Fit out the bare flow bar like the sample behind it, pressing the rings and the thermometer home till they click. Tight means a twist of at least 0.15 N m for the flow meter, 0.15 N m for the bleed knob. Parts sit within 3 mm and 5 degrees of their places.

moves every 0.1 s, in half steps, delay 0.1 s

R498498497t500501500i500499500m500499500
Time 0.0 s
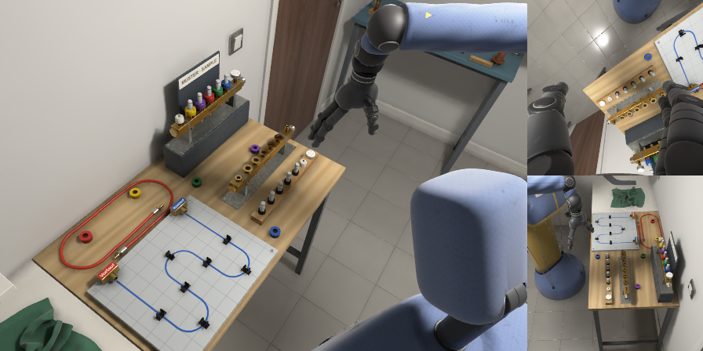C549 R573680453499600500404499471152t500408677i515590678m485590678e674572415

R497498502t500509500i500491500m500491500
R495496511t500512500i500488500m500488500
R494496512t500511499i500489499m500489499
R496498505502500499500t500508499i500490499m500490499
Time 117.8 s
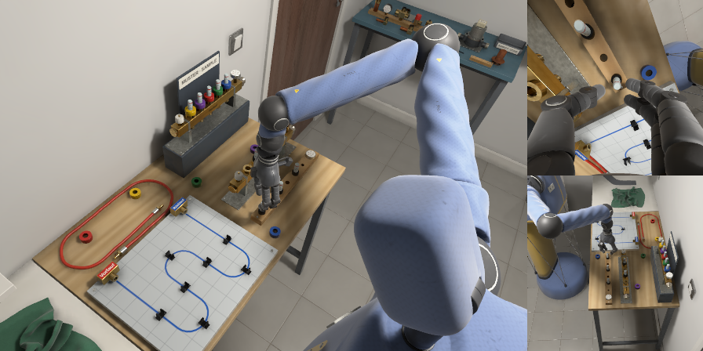C549 R522750447500600500537500407032t500472677i515527678m485527678e617620468

hold
R502510499
R502526499
R500536497
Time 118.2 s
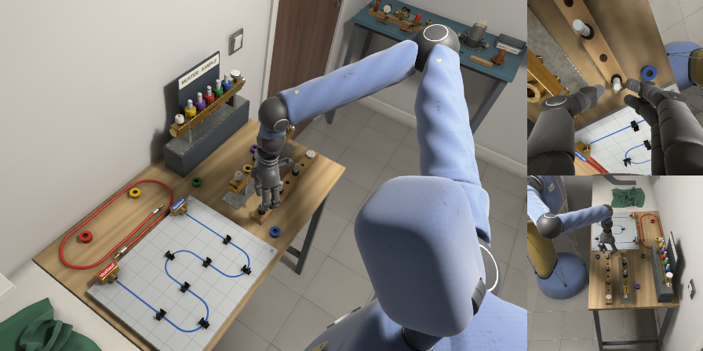C549 R522752447500600500537500407032t500472677i515527678m485527678e617620468

R499538496e503540510
R500536497e508554511
R502532496e509544509
R502524496
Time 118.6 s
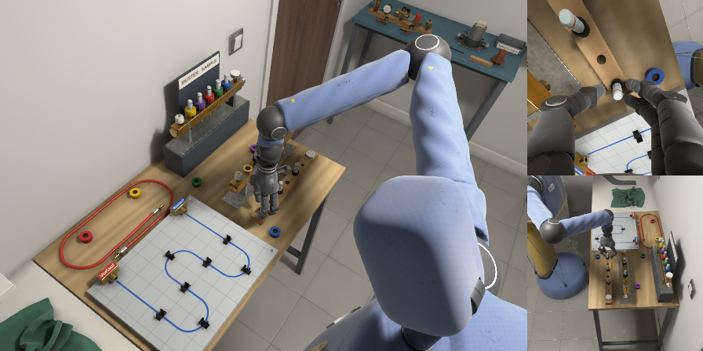C549 R522760447500600500537500407032t500472677i515527678m485527678e616628470

R499516496
R498506497
hold
R500498497
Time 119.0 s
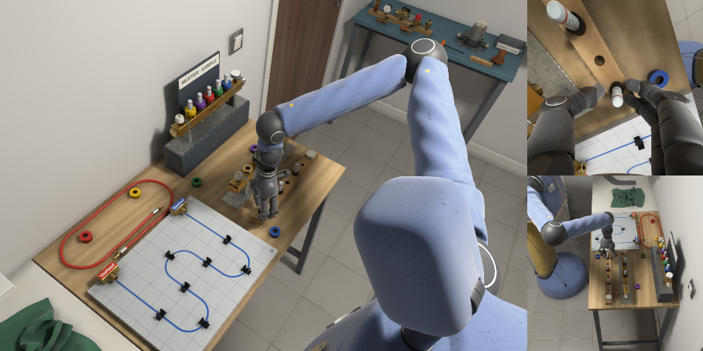C549 R522764447500600500537500407032t500472677i515527678m485527678e615631470

hold
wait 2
R500496497t500505500i500494500m500495500
hold
R500496497t500505500i500494500m500495500
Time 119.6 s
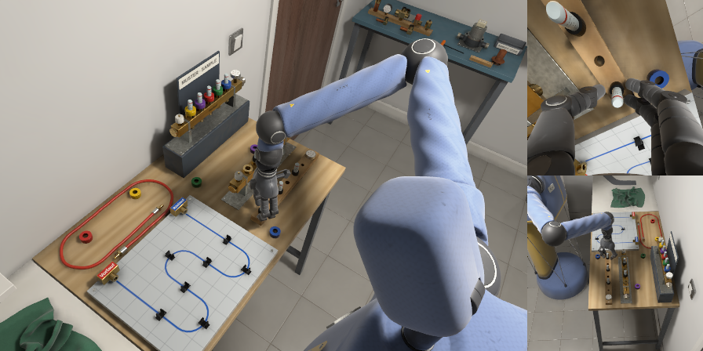C549 R522764447500600500537500407031t500473677i515526678m485526678e616631470

R500496497t500505500i500494500m500495500
R500496497501498502500t500505500i500494500m500495500
Rt500505500i500494500m500495500
R500496497500498500500t500499500i500499499m500495500
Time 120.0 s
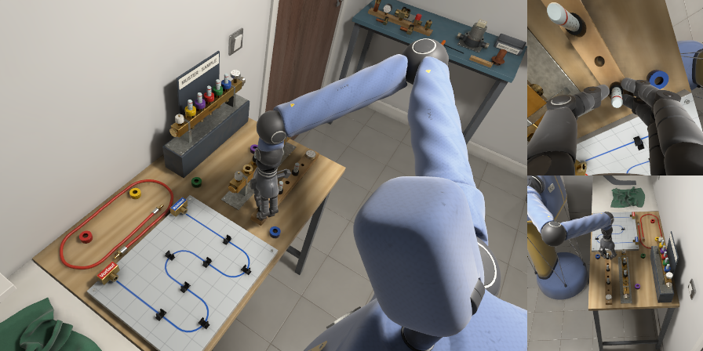C549 R522764447500600500537500407018t500479677i515519679m485520678e616631470

R499498498500496500500t500505498i500495498m500497499
R499498498t500514494i500488495m500491496
Rt500519492i500485495m500488495
hold
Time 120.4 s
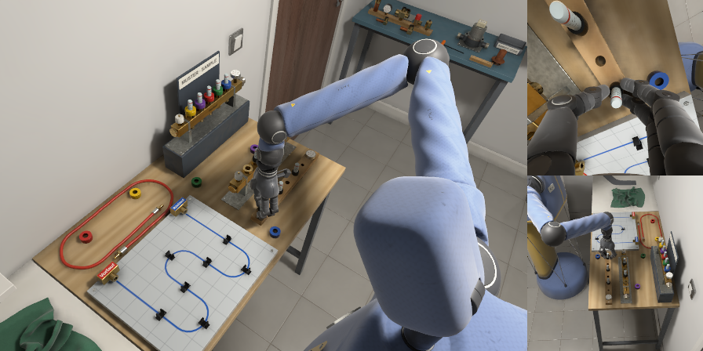C549 R522764447500600500539500408016t500479677i515518678m485517678e616632470

Ri500486495
R500494497
R500480497
R499464496
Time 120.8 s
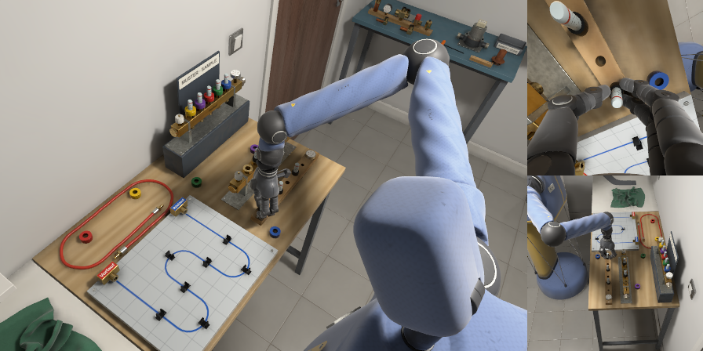C549 R522764447500600500539500408013t500481676i515517678m485517678e617631470

R499448498
R496436505499496498500
R486430528500472500500e507460490
R475432550502444499500t500518493i500485494m500488495
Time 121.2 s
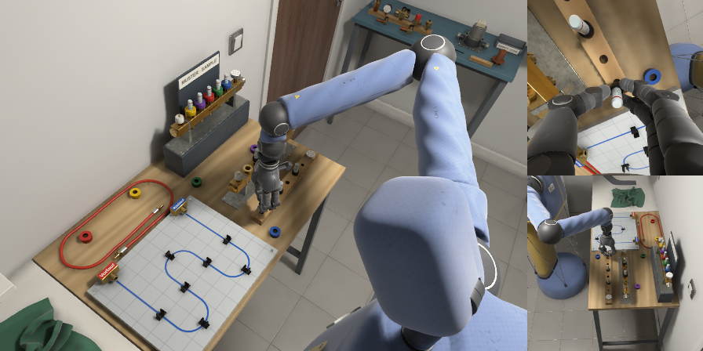C549 R522753448499600500540500409013t500481676i515517678m485517678e619627469

R469440560500428497500t500520491i500483493m500486494
R467450561499422498500t500522490i500481492m500484493
R469454560500420500500t500523490m500483493e484472495
R472454560501422502500e481464491
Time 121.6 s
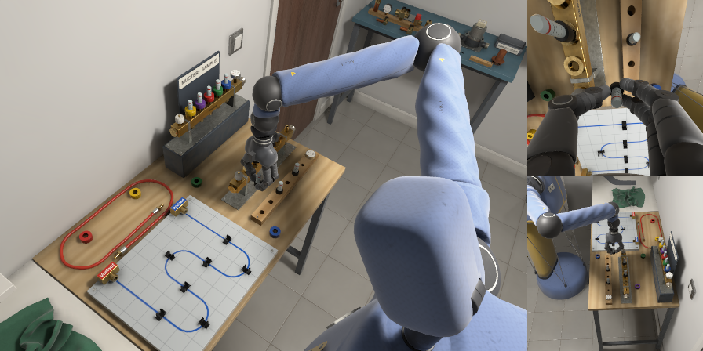C549 R517742459500600500574500433013t500481676i515517678m485517678e617619467

R473456554503428500500
R477462546502438499500
R483470537500456500500
R486476528500476500500
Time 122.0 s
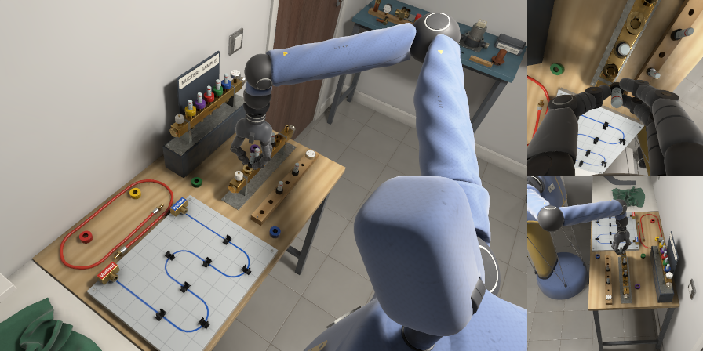C549 R510732473500600500599500488012t500481676i515517678m485516677e612611466

R490484517503490500500
Rt500521491i500482493m500485494
R500496497t500516494i500486495m500489496
R500496497
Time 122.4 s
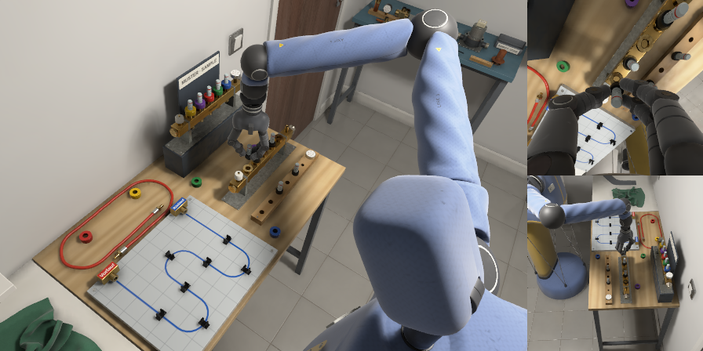C549 R508729478500600500600500500013t500481676i515517678m485516677e610610465

R500496497500500500500
hold
R499502496
R501510494502500503500
R502522496
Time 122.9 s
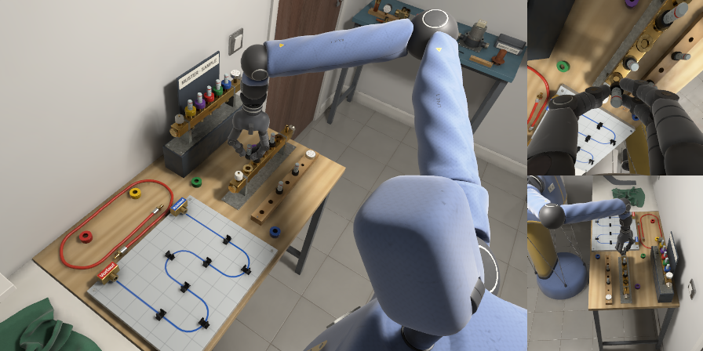C549 R508730478500600500600500500013t500481676i515517678m485517678e610610465

R503532498500500503500
R500534497
R499528496
R499520496e492510503
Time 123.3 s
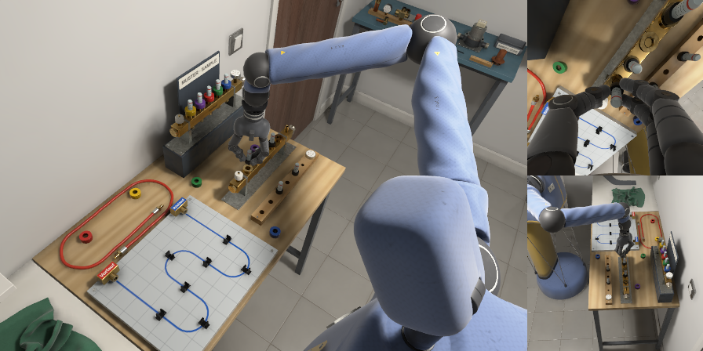C549 R508736477498600500600502500013t500481676i515517678m485517678e611614467

R499516496
R499512496
R500508497
R500506497
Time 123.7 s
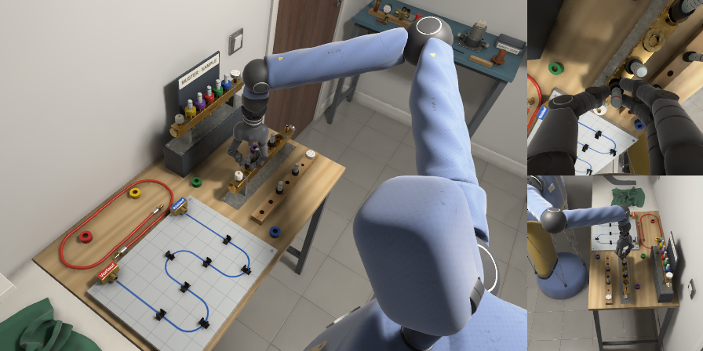C549 R508741477498600500600502500013t500481676i515517678m485517678e610616467

R499504498500500497500
R498502497499500496500
Rt500519492i500484494m500487495
R500500497t500521491i500482493m500485494
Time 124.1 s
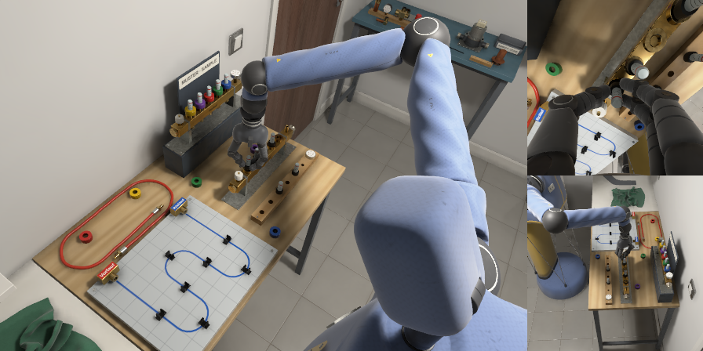C549 R508742477500600500600500500013t500481676i515517678m485517678e609616467

Rt500523489i500480492m500483493
hold
R500500497500512500500
R500500497500534500500
R499500498500558500500
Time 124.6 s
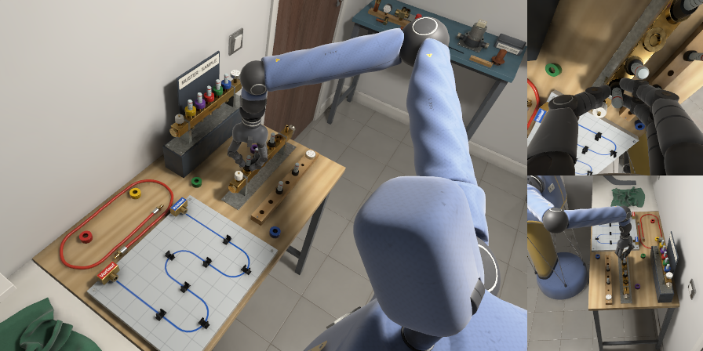C549 R508742477500600500600500496012t500482676i515517678m485517678e608616467

R500500500500580500500e499520506
R500500500502592499500
R500498500502596499500e502522506
R502498499500598500500
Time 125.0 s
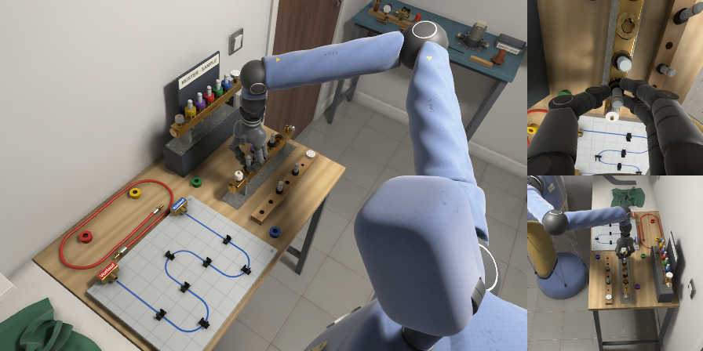C549 R508742478500600500584500445012t500482676i515517678m485517678e609619468

R502498499501598502500e506524505
R502498499501576502500
R499498498500536500500
R499498498
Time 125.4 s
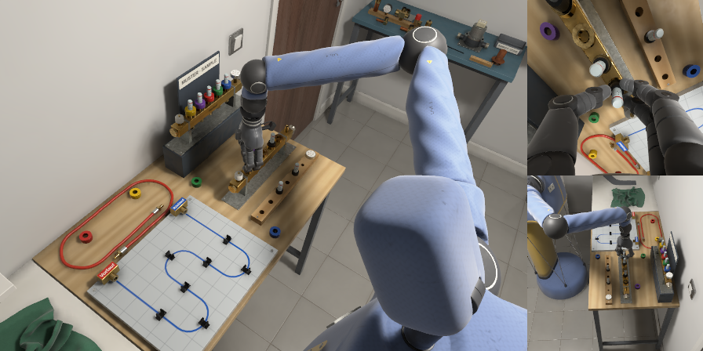C549 R508742478500600500531500405012t500482676i515517678m485517678e611623469

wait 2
R500498497t500511496i500490497m500491497
Rt500501500i500499500m500499500
R500496497500498500500t500499500i500501500m500501500
R500492497500496500500t500498500i500502500m500502500
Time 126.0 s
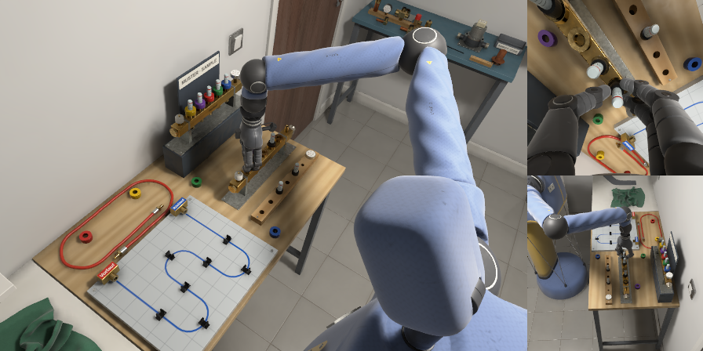C549 R508742478500600500527500404014t500481676i515518679m485518678e611623469

R500482497500494500500t500498499i500502499m500502499
R500470497500490500500
R500460497500474500500i500502500m500501500e503474493
R498456497500452500500t500499500i500502500
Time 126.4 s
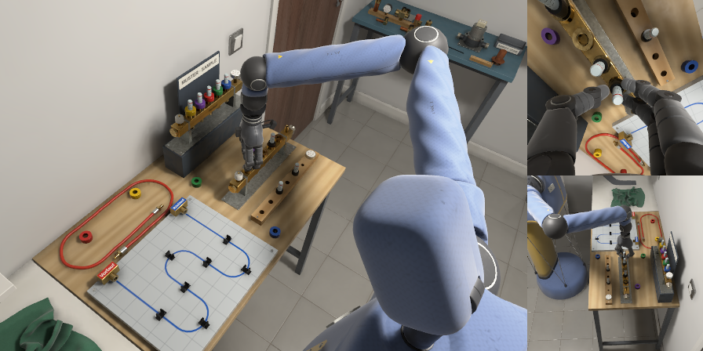C549 R509739478500600500532500405019t500479676i515520678m485520677e612622469

R496468495500430500500t500499501m500501501
R495486496500414500500m500501500
R496496498500406500500e490488497
R498496497500404500500
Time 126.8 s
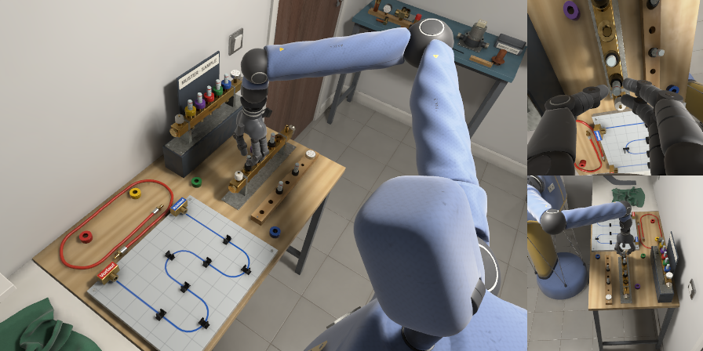C549 R508733478500600500573500432021t500477676i515522678m485521678e611617467

R500496493500404500500e494482495
R501496492500404500500
R500496493500406500500
R501498494500404500500e495488496
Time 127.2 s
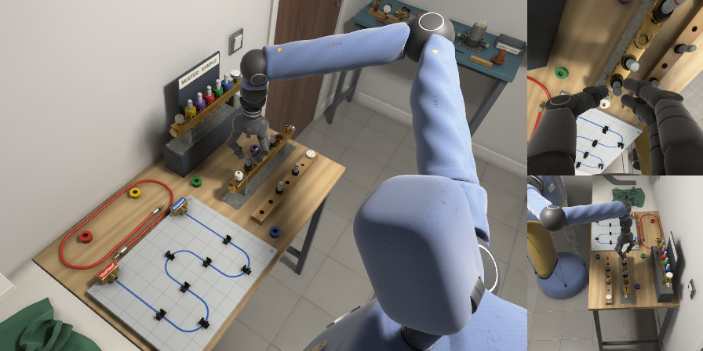C549 R508733478500600500600500498022t500477677i515522678m485521678e610612466

R501498494500404500500
R501496494500404500500e495482494
R503496493500404500500
R503496493500404500500
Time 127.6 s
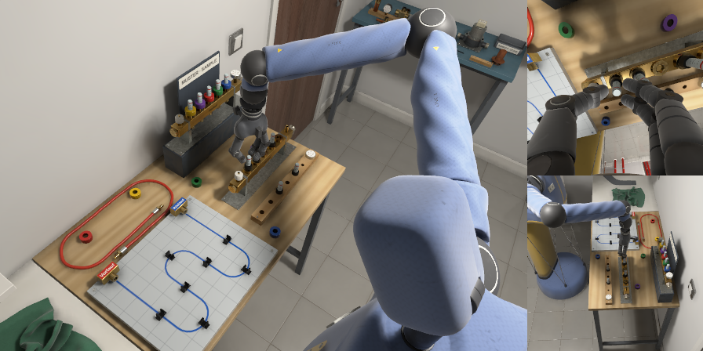C549 R508733477500600500576500565022t500477677i515522678m485521678e609608465

R504500495500404500500e494486495
R503504498500412500500
R502502496500444500500
R500498497
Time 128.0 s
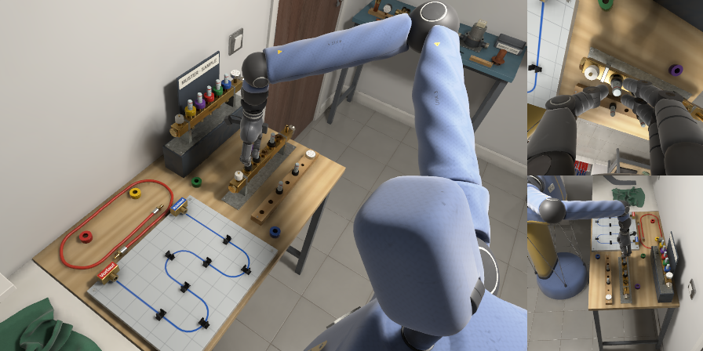C549 R509734477500600500516500599022t500477677i515522678m485521678e608604463

hold
hold
Rt500504500i500495500m500496500
R499496496500502500500t500505500e503520508
